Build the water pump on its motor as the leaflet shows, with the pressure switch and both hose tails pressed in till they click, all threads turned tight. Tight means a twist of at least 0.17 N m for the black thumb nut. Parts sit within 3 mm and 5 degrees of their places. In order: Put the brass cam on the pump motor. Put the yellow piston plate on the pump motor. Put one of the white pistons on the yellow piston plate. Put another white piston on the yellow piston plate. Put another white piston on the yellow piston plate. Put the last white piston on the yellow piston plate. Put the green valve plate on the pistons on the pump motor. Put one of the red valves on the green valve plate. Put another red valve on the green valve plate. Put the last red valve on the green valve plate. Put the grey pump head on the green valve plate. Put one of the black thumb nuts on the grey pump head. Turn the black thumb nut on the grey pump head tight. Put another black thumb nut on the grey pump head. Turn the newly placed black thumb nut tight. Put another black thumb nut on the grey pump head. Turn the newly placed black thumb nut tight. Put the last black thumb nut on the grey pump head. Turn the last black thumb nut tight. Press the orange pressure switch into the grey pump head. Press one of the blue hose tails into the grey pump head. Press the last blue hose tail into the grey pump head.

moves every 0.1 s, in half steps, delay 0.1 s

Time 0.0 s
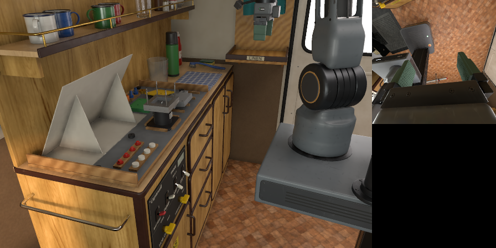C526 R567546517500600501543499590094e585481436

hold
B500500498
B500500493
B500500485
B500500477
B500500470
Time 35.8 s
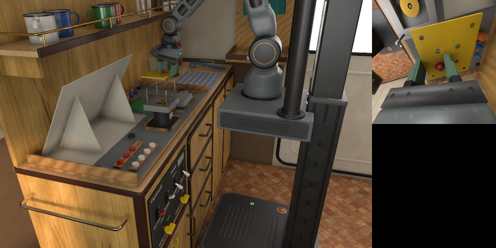C526 R479586547483599504408483534043e549483529

R515494399502496498500
R512496413
R509496436500498500500
R506498466
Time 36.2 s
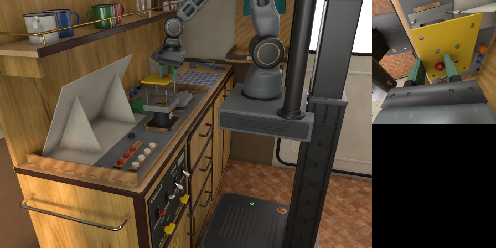C526 R482584527484599505407483532043e555482523

hold
R500500498
hold
hold
hold
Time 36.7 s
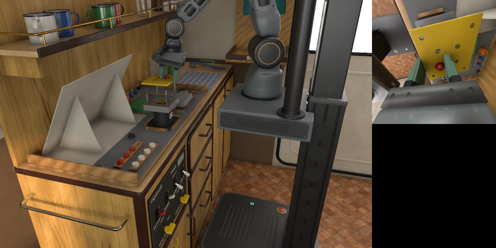C526 R482584524484599505407483531043e556481522

hold
hold
hold
hold
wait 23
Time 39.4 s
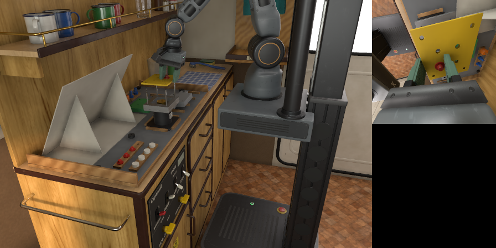C526 R482584524484599505407483531043e556482522

hold
R500512500500498500500
R500526500
R498526500
R500518500
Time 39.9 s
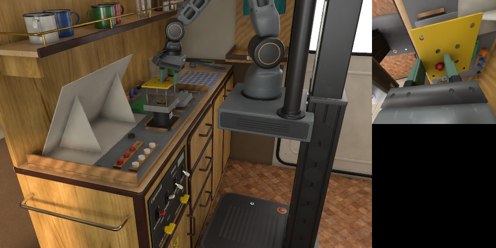C526 R482588524484599505406484531043e554482522

R500512500
R500512500
hold
hold
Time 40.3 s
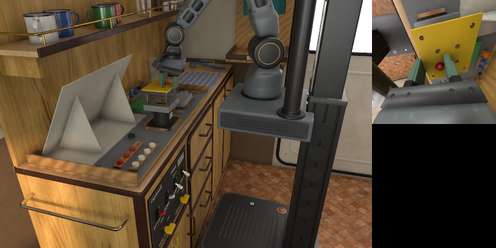C526 R482591524484599505406484531043e551483522

hold
hold
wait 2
R500510500
R500520500
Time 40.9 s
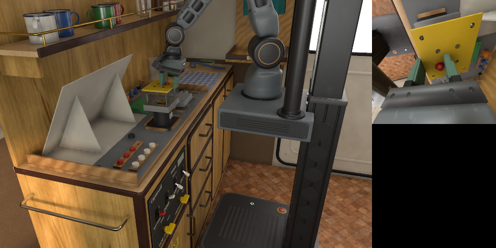C526 R482591524484599505406483531043e551483522

R500522500
R502514500
R502506500
hold
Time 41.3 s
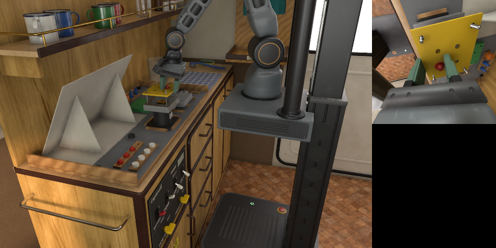C526 R482594524484599505406483531043e548484522

hold
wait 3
R500518500
R500536500
R500542500
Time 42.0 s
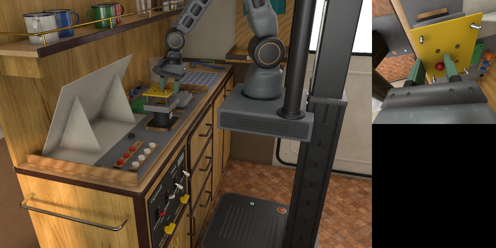C526 R482596524484599505406483531043e546484522

R500536500
R500526500500500502500
R500518500
hold
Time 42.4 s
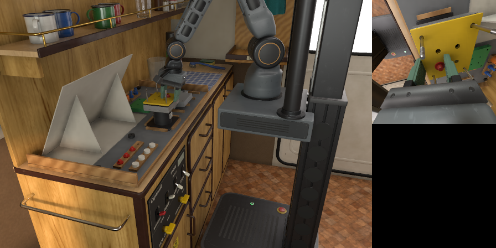C526 R482604524484599505406483531043e540487522

hold
hold
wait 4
R500504502
hold
